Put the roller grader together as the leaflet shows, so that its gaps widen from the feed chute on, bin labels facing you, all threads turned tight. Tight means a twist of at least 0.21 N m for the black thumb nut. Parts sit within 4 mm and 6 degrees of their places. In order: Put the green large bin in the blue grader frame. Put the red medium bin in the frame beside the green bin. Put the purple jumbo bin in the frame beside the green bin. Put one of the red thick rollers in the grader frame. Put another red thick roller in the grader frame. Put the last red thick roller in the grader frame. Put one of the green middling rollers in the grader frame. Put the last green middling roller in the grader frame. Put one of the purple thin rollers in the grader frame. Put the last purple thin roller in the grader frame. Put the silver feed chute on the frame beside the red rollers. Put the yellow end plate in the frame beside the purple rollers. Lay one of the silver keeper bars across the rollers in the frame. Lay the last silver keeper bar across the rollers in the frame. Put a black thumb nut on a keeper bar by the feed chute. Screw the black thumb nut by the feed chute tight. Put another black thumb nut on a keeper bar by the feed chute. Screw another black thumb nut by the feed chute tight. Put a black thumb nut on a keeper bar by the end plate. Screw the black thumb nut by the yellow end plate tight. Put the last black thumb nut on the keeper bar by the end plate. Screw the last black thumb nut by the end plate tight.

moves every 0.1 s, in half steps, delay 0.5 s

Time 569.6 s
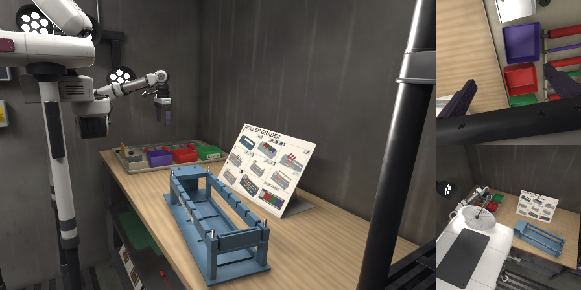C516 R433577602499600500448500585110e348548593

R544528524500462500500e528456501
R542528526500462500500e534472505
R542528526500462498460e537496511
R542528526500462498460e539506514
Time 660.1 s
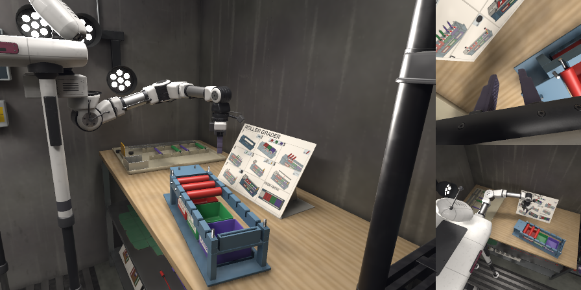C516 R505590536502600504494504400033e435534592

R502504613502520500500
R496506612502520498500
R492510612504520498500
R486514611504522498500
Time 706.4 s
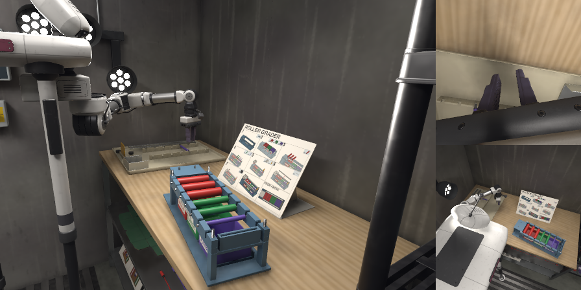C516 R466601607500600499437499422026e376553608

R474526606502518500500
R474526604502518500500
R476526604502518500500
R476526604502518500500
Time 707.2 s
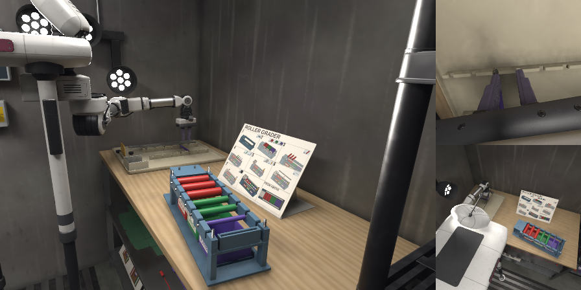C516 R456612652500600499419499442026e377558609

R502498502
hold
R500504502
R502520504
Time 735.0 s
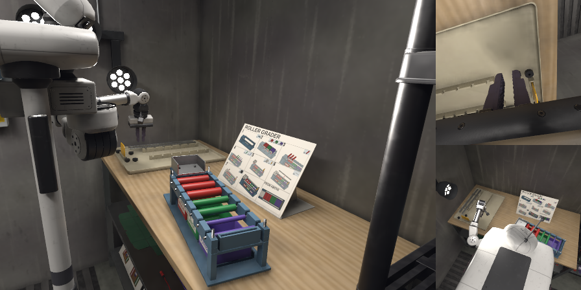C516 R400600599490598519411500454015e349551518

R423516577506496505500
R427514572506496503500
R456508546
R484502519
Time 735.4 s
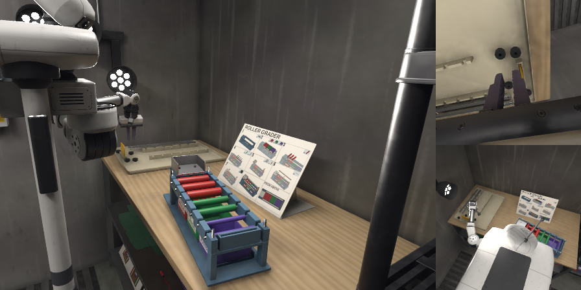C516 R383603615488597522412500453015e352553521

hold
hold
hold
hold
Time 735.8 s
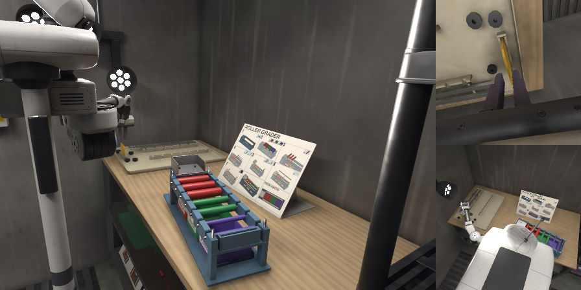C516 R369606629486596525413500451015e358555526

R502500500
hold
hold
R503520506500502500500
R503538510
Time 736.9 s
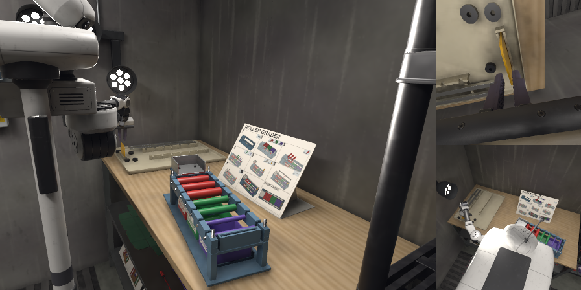C516 R370611631486596526412500452015e360558527

R500516504
R500506502
hold
R500500500502500502485
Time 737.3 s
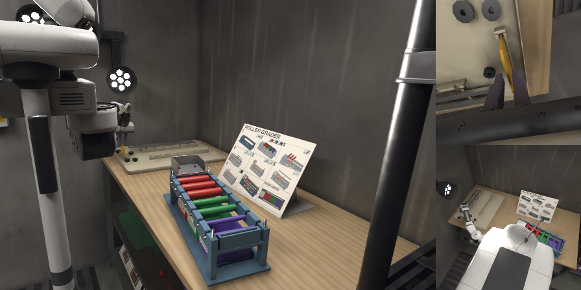C516 R369617632486596526412500452015e362561528

hold
R498498500500500500500
hold
hold
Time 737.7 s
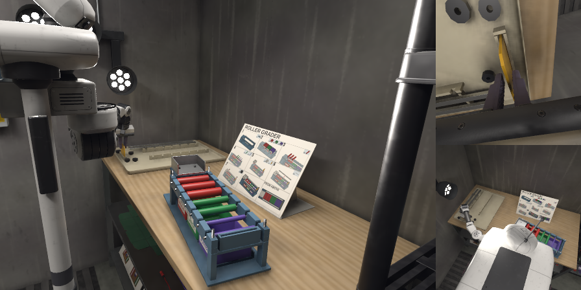C516 R369620633486596526412500452015e363562529

hold
hold
hold
hold
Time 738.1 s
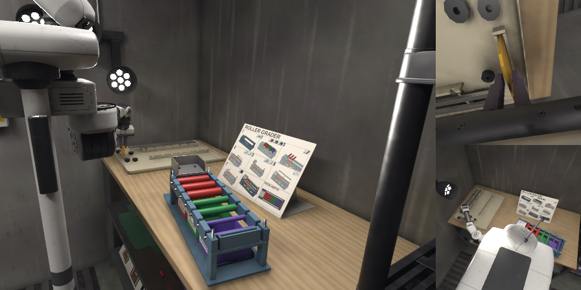C516 R368620633485595526412500452004e362562529

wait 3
R500462500
R500426496
R509410485
R521422470500498500500
R535440447500492500500
R547456426500484500500e453478464
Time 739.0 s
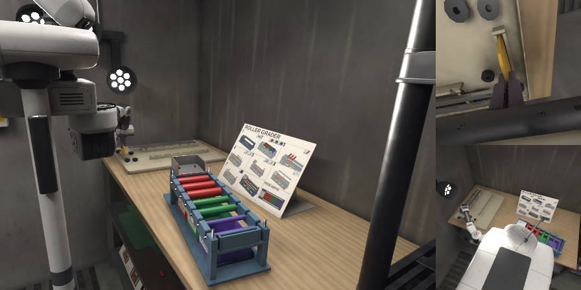C516 R368620633485595526412500452003e362561529

R554464415500482500500
R558466411498482500500
R559468409498482500500
R559468409498482498500
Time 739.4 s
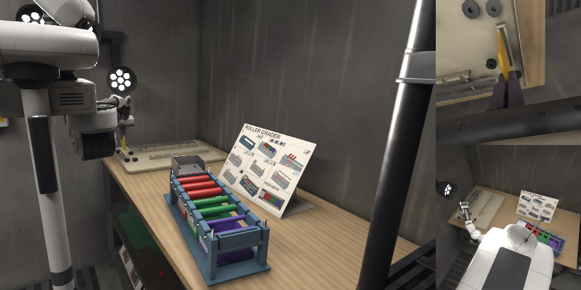C516 R371602629485595526413500451003e357552525

R559468409498482498500
R559466409498482500500
R561468407498482500500
R561466407500484500500
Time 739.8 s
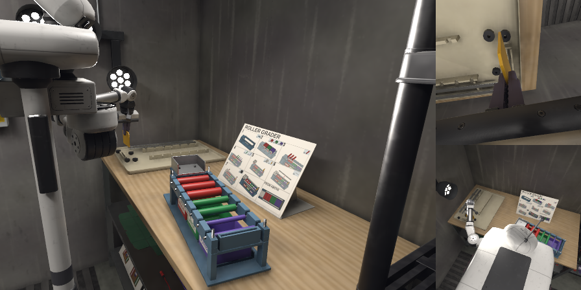C516 R383595611481595525420500440003e349547517

R561466409500484500500e503450484
R561466409498482498500e509444487
R561468407498482498500e513452491
R561468407498482500500
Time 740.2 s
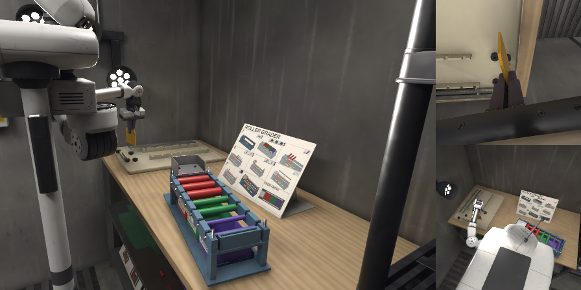C516 R395588592479595522428500431003e346542513

R561468409498482500500
R561468409498482498500
R561468407498484498500e524488518
R561468407498484500500e530498529
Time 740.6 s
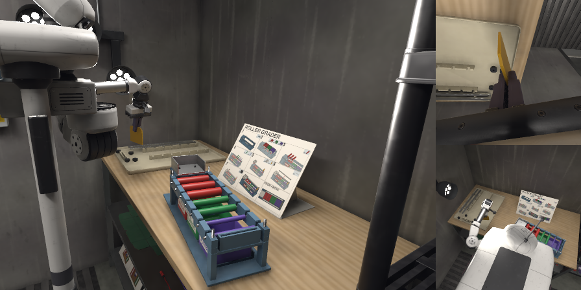C516 R407581573476595519437500422003e347532510

R561472407498482500500e537498534
R563476407500482500500e545494536
R563478405500482498500e551488535
R563482405498482498500e560496542
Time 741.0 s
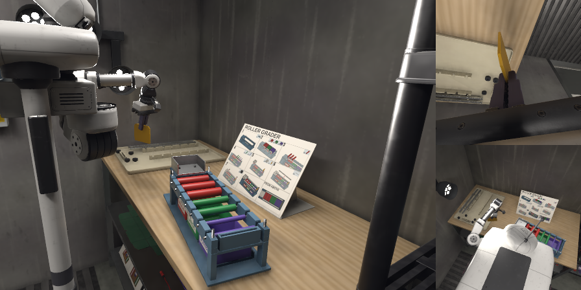C516 R419575553474595516447500415003e351526511

R565488406498482498500e570498545
R565494404498482500500e580496545
R565496404498482500500e587490540
R565500402498482498500e593488535
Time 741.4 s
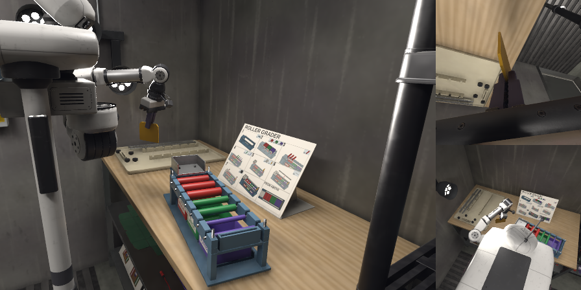C516 R431569534472595514458501409003e360524518

R565506404498482498500e596482527
R565510404498482498500e602482521
R565514402496484500500e607484516
R565516402496484500500e608480506
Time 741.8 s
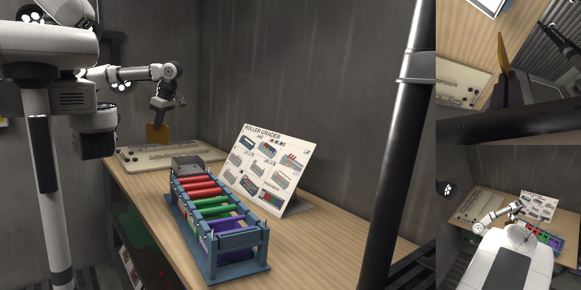C516 R444566514471595510470501405003e376523526

R565518404498482498500e616494505
R565518404498482498500e624514507
R565520404498482498500e630524502
R565520404498482498500e631530494
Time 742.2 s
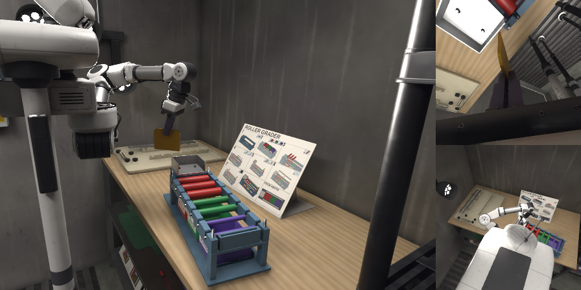C516 R457568494470595507482501402003e397519531

R565520402498482498500e626522479
R563520401498482500500e623528471
R563518401498482500500e614518460
R565520402498482500500e610526456
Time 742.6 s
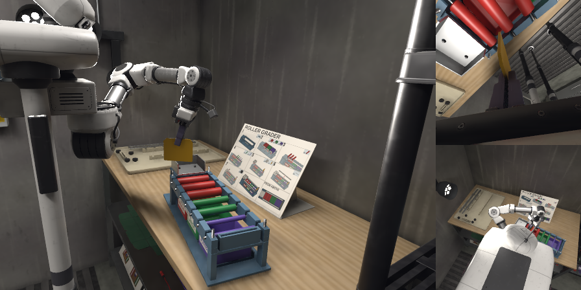C516 R470571474470595503494501400003e422519531

R565520404498482498500e605528449
R563520403498482498500e596522440
R565520404498484500500
R563520401498484500500
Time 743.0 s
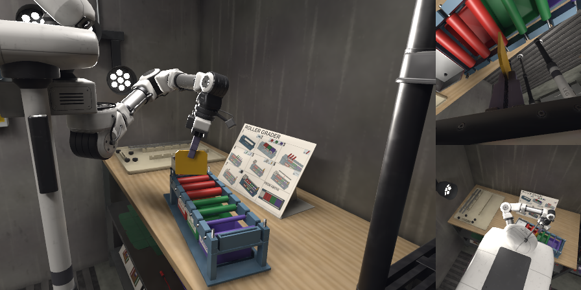C516 R482576454469595499507501400003e447524525

R565520402498482498500
R565518402498482498500
R565518404498482500500
R559518409498484500500
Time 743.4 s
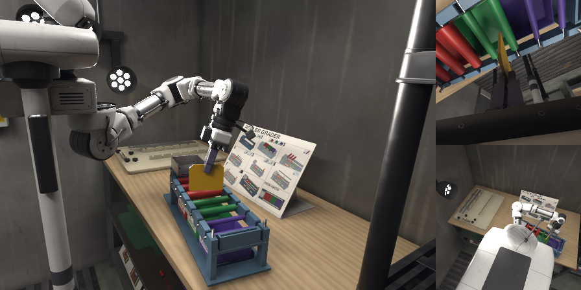C516 R495580435470595496519502402003e468528512

R538514441500488498500
R516506475
hold
R502498500498500500500
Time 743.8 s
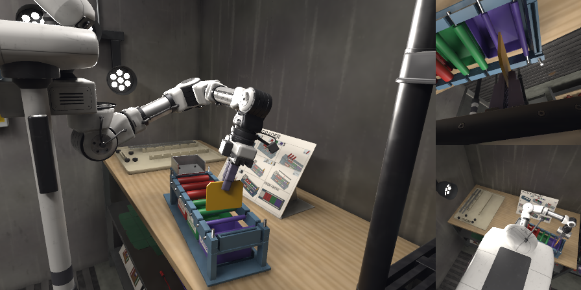C516 R508584415471595492531501405003e482528495

Re502510504
Re509534507
R500500502e517560508
Re522576504
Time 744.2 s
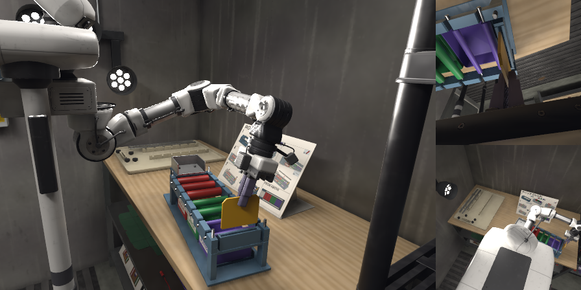C516 R515586405472595490538501407003e486529489

Re520576500
R500502500e519576494
R502502502e517578490
Re516576483
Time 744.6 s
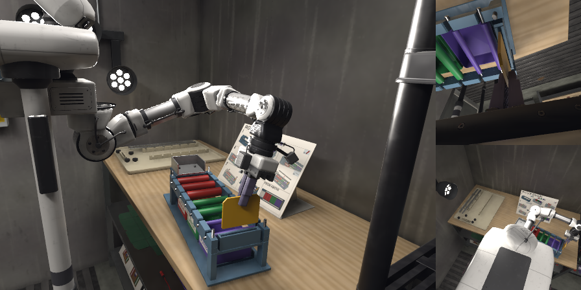C516 R515586405472595489537501407003e487535490

Re514574481
hold
hold
Re503524490
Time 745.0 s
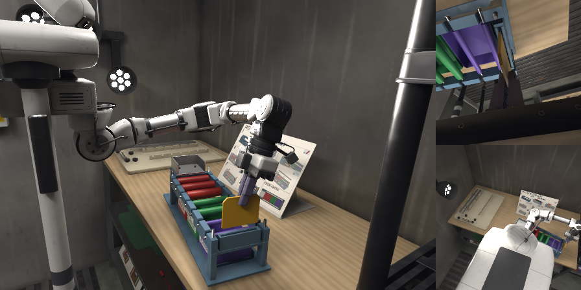C516 R515586405472595489537501407003e491552489

hold
R500502500
hold
R500502500
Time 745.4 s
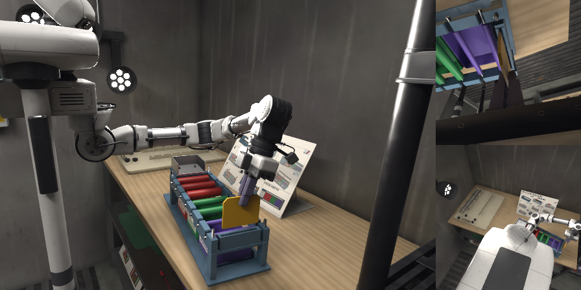C516 R515586405472595489537501407003e493561487

R500512500500498500500e497496508
R500522500e495494514
R500524500e495490514
R500524498e495492512
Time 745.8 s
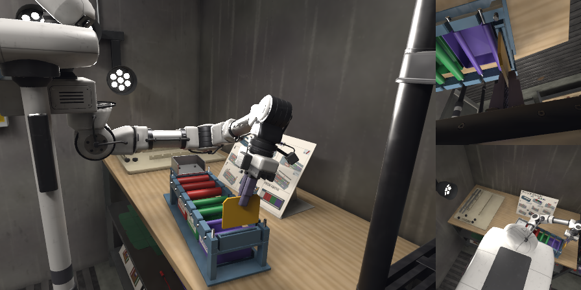C516 R515586405472595490537501407003e493564485

R500532498e492486517
R500536500e495484516
R502532502e493490513
R500522500e495488510
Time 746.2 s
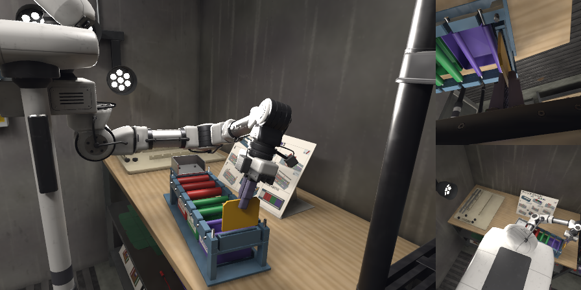C516 R515589405472595489538501407003e493563487

R500520500500498498500e495486510
R500514500e499488508
hold
R502502500
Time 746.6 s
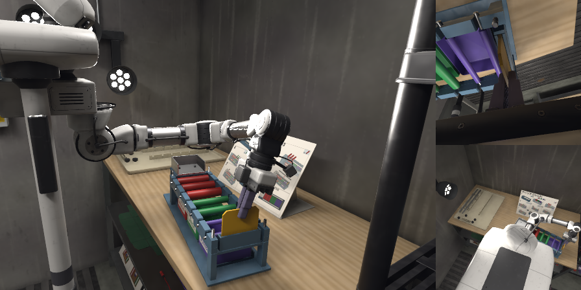C516 R515596405472595489538501407003e491561490

hold
hold
R502500502500500500510
hold
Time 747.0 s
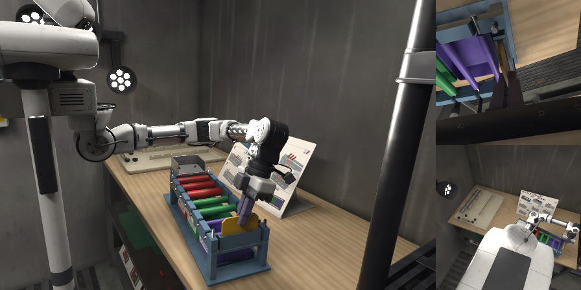C516 R515599405473596489538500408003e491559491

hold
R500500500
R498486498
R498452498e498446496
